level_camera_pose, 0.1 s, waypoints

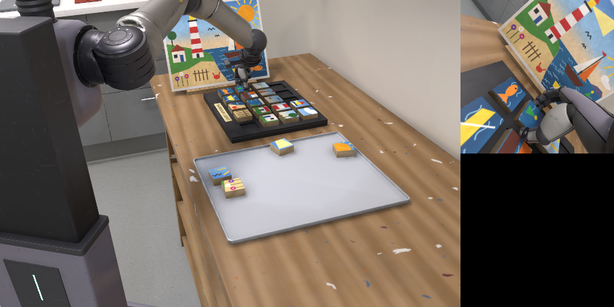R 9 576 1390, 1 100 0, -29 0 96, 42, tips 13 11 105, 20 65 105, 5 65 106, -8 36 47. Base. Camera 610, -3 51 86, 100 5 0
R502644598501600500471500596042t500500500i500500500m500500500r500500500 B500500500

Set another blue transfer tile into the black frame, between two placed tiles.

R502639597502600500471501596047t500498500i500502500m500503500r500499501
